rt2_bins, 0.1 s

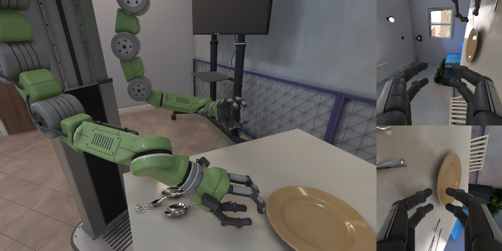R 647 -24 63, 64 50 -58, 46 36 81, 25, tips 18 -21 146, 18 21 147, -18 21 147, -18 -21 147. L 488 264 155, 87 -46 20, 17 -10 -98, 46, tips 18 31 146, 18 -30 147, -18 -30 147, -18 30 147. Camera 742 -358 428, -56 71 -43, 80 60 -4

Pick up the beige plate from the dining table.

0 134 133 120 124 133 128 203 128 128 128 128 128 128 128 128 128 128 128 128 128 128 128 128 128 128 162 128 128 128 128 128 128 128 128 128 128 128 128
